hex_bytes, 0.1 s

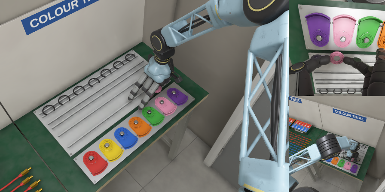R 103 916 694, -2 100 -1, -72 -2 -69, 35, tips 0 -31 158, 30 118 162, 0 28 160, -30 119 162. Camera 951, 5 81 58, 100 -6 0

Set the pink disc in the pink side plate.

8A483C833800800800C81800800800800800800800800800800800800
